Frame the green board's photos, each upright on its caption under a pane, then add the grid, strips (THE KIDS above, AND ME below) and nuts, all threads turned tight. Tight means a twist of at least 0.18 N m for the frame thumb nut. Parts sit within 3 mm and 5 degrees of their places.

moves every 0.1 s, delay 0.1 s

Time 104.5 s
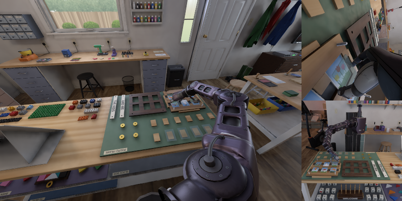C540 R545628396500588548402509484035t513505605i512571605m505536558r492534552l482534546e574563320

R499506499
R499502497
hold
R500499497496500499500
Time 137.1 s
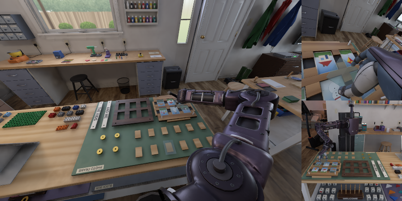C540 R549619387486596524572493569035t513507605i513572605m505537557r492535551l482533547e581556315

R519500538501537499500e458511533
R517501536501534499500
R513503527501527499500
R508508516500518499500
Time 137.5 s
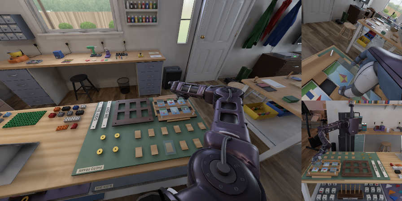C540 R558620403500596529596492528035t513507605i513572605m505537557r492535551l482533547e564561326

R504507507500510500500
hold
hold
hold
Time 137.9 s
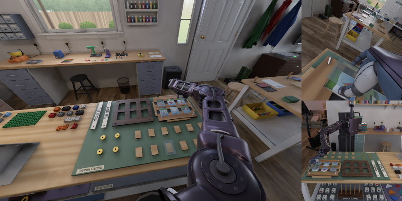C540 R560622406503596529598492515035t513507605i513572605m505537557r492535551l482533547e559563328

hold
hold
R499499498
R499499497
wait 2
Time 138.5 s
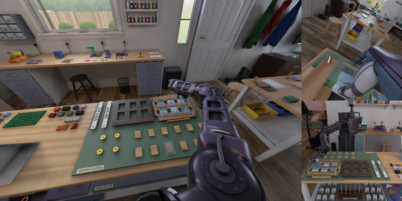C540 R560622405503596529598492516035t513507605i513572605m505537557r492535551l482533547e560563328

hold
R500506499
R500513499
R500516499
R499514499
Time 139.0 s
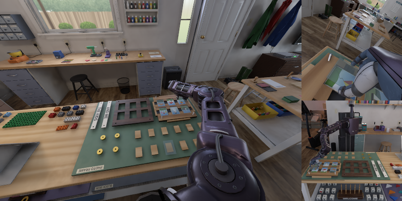C540 R560627405503596529598492516035t513507605i513572605m505537557r492535551l482533547e558565328

R499509499
R500506499
R500502498
R500500496
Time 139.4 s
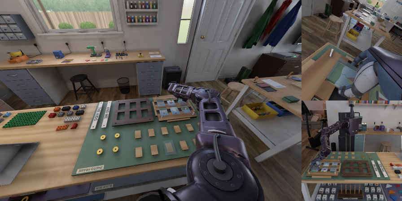C540 R560630405503596529598492516035t513507605i513572605m505537557r492535551l482533547e557566329

R499499497496500499500
R499500499493500499500
R497500500493500499500
R497500500
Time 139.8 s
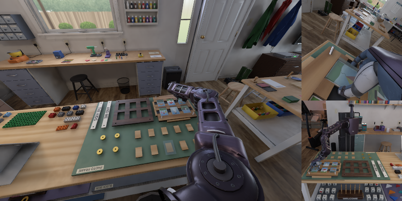C540 R560630405504597522598492516035t513507605i513572605m505537557r492535551l482533547e555567330

R498500499499500502500
R500500499500500504500
R501501499500500506500
R501501500500500506500
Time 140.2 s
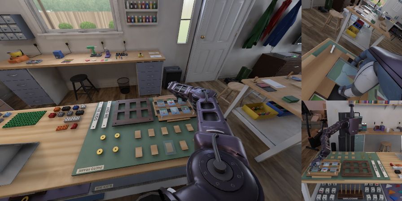C540 R559631405500598521599496516035t513507605i512572605m505537557r492535551l482533547e555567330

R500500499500500504500
hold
hold
hold
hold
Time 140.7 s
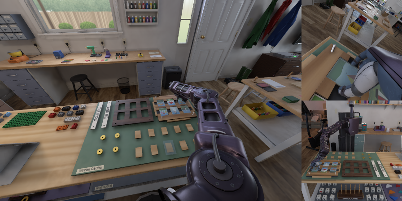C540 R559631405497598521599500516035t513507605i512572605m505537557r492535551l482533547e556567329

Rt499502500i500497500
Rt501500500i500500501
Rt500498500i500502500
Rt500496500i500504500
R500499499t500495500i500505499
Rm500500501r500500501
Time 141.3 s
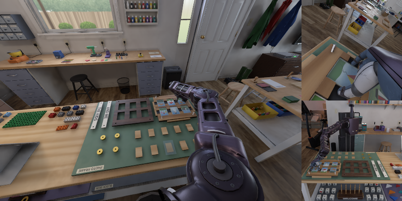C540 R559631405497598521599500516040t513504605i512576605m505537557r492535551l482533547e556567329

Ri500502500m500500503r500500502l500500501
Rm500500504
R500494499t500499500r500500502l500500501
R500484499i500499500m500500502l500500501
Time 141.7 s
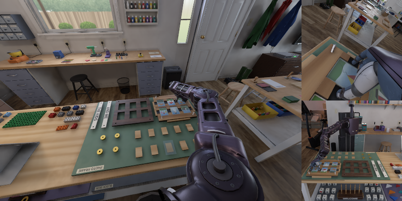C540 R559631405497598521599500516044t513501605i512579605m505537561r492535553l482533548e556567329

R498475496500497500500r500500502l501500501
R497472490499492500500l501500501
R494477481499483500500l500500501
R491487472500474500500r500499501l500500501
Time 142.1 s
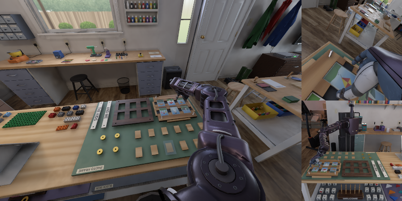C540 R558621402495598520596500527044t513501605i512578605m505537562r492535555l482533549e565561326

R488496464500467500500
R486500461500464500500
R486500461499464500500
R485500462499464501500
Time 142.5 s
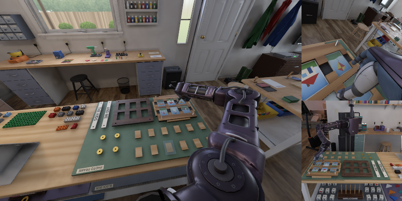C540 R553620388487598516574499567044t513501605i512578605m505537562r492534555l482533550e581556314

R485500462499463501500
R485501462500463501500e526489469
R486500462500463500500e522490469
R486500462499463500500e517491473
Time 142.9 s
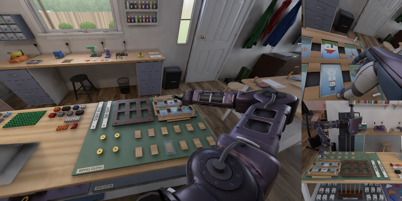C540 R547620373481598507534499594044t513501605i512578605m505537562r492534555l482533550e592551302

R485500462499463500500
R485501463499464501500
R485501463500464501500
R485500463500463500500
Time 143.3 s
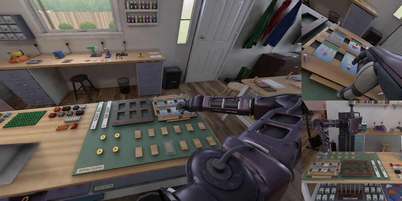C540 R542620358480598497485500599044t513501605i512578605m505537562r492534555l482533550e596546294

R486500465500465500500
R487500468499468500500e493475504
R488501472499472500500e494483504
R487501472500471500500e501498497
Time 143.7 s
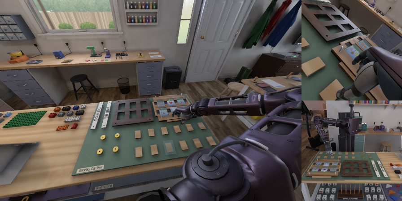C540 R538620345484598488444501583044t513501605i512578605m505537562r492534555l482533550e595537293

R485501469500469500500
R483500465500466501500
R483499463500465501500
R483499462500463500500
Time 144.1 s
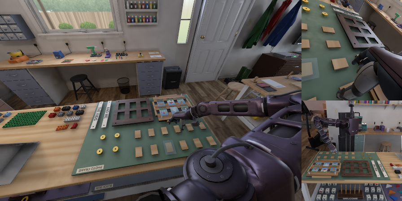C540 R533620332489598483414500551044t513501605i512578605m505537562r492534555l482533550e597541290

R483500462499463500500
R483501464499464500500
R484502465500465500500
R487508471500472500500
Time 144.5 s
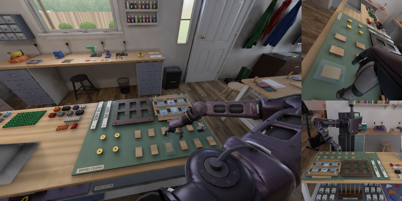C540 R527620317499598480400500504044t513501605i512578605m505537562r492534555l482533550e597545293

R492518481500482499500
R496519491499491499500
hold
hold
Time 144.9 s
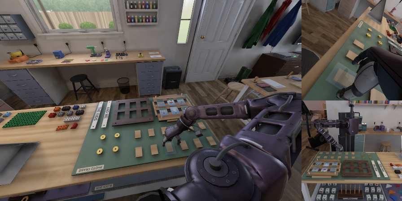C540 R525626312503598479401500487044t513501605i512578605m505537562r492534555l482533550e594548298

hold
hold
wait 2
R499500501
hold
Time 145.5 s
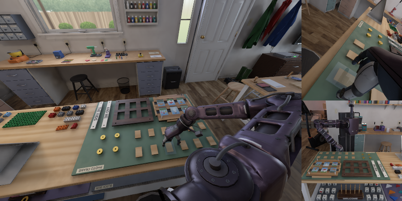C540 R525626312503598479401500487044t513501605i512578605m505537562r492534555l482533550e594548298

hold
hold
R497504499500501500500
R495508499
R496514500
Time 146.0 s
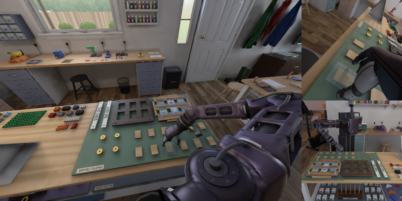C540 R525627312503598479401500488044t513501605i512578605m505537562r492534555l482533550e593548299

R498516500
R499512500501501500500
hold
R499501499
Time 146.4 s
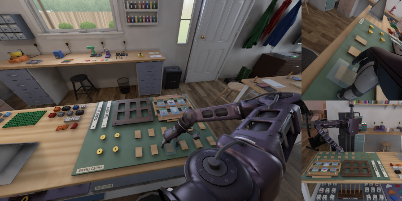C540 R524632312502598480401500489044t513501605i512578605m505537562r492534555l482533550e592550301

hold
hold
Rt499510500i500494500
hold
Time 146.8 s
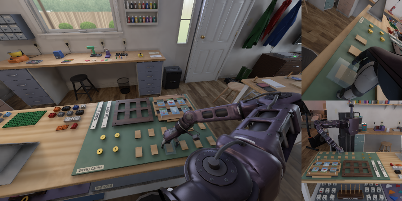C540 R524632312502598480401500489042t513502605i512577605m505537562r492534555l482533550e592550301

Rt500505500i500494500
Rt500498500i500498500
Rt501501500i501494500m500500499r500500499l500500499
Rt500503500m500500498r500500498l500500498
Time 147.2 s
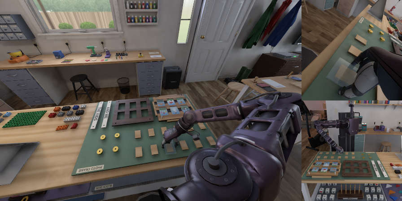C540 R524632312502598480401500489036t512505605i512572605m505537562r492534555l482533550e592550301

R499498499t500505500m500500497r500500497
R499496500t500506500l500500498
R499492500i500496500m500500498l500501498
R499485500m500500498r500501499
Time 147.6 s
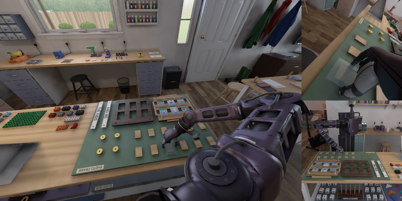C540 R524631312502598480401500489035t513506605i513571605m505537559r492533552l482533547e593549301

R499479501500501500500r500501499
R500474505500505500500
R502477513499513501500
R504484523499523501500
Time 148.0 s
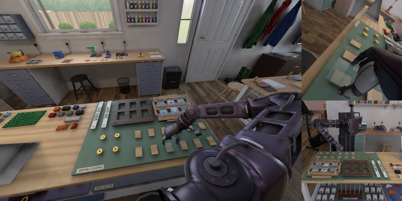C540 R525622315501598479400500497035t512506605i513571605m505537557r492534552l482534546e595546296

R505491531499531501500
R506496535499535501500
R507499535500536501500
R507500536500536501500e499491500
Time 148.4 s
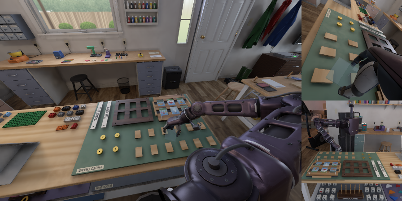C540 R527620328490597480408499540035t512506605i513571605m505537557r492534552l482534546e596543293

R506500534500535501500e497490504
R505500530501531501500e495489507
R504500526501528501500e497496504
R504499527500529501500
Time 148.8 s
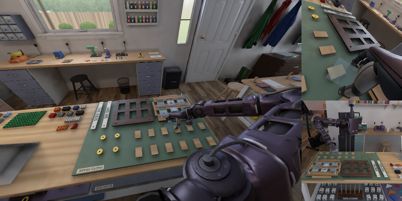C540 R529620340481597487434498575035t512506605i513571605m505537557r492534552l482534546e595540295

R504499531500532501500
R505499534501534501500
R505500535502536501500
R506499535502537501500
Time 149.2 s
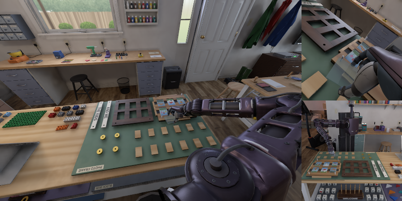C540 R531620353476597497473497596035t512506605i513571605m505537557r492534552l482534546e596548295

R505499536502537501500
R505500535501537501500
R505500535501537500500
R505500534501536500500
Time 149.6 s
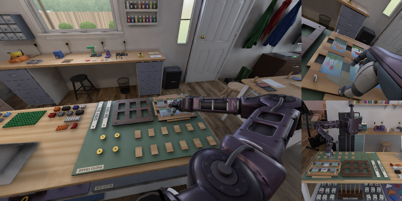C540 R533619368476596511523495597035t512506605i513571605m505537557r492534552l482534546e590553304

R505500534501536500500
R504500534501536500500
R504500535501537499500
R504500535501537499500e461504535
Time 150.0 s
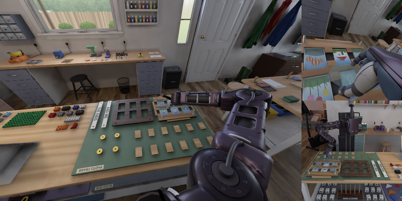C540 R536619383484596522566494575035t512506605i513571605m505537557r492534552l482534546e579557316

R504501534501536499500e456499534
R504501534501536499500e449490534
R504501534501536498500e441489532
R503500528501530498500e445492525
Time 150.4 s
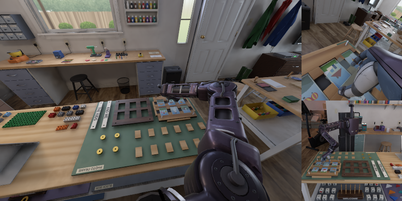C540 R538620397497596528593493535035t512506605i513571605m505537557r492534552l482534546e559554329

R502505519501521499500
R501506510501511500500
R501504503t502505500
hold
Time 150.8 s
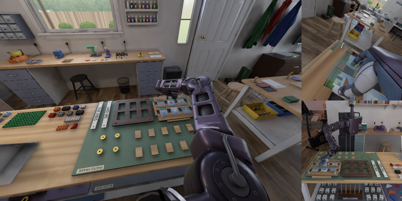C540 R539622402503596529598492516035t513506605i513571605m505537557r492534552l482534546e548555333

hold
hold
Rt499504500
hold
R500498498
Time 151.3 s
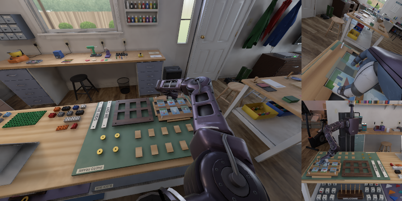C540 R539622402503596529598492516035t514506605i513571605m505537557r492534552l482534546e548555333

R501498497
hold
hold
hold
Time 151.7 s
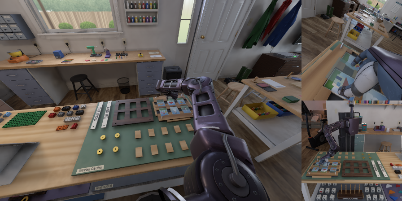C540 R539622402503596529598492516035t513506605i513571605m505537557r492534552l482534546e549555333

R500507499
R500514499500501500500
R500517499
R499514499
